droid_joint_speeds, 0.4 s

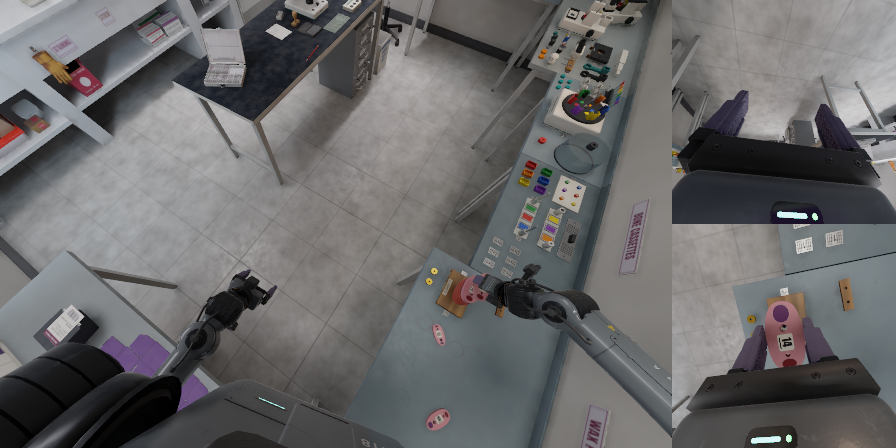R joints 53 68 -89 99 -40 -30 -57, 454 -415 205, 33 -8 -94, -25 -97 0, 51. L joints -52 14 0 128 0 -50 1, 230 292 183, 44 5 -90, 19 97 15, 94. Torso joints 657. Base. Camera 213 18 984, 34 11 -93, 32 -95 0

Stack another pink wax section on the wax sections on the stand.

[-0.03, -0.04, -0.02, -0.04, 0.06, -0.05, -0.03, 0.57, 0.00, 0.00, 0.00, 0.00, 0.00, 0.00, 0.00, 0.00, 0.000, 0.000, 0.000, 0.000]
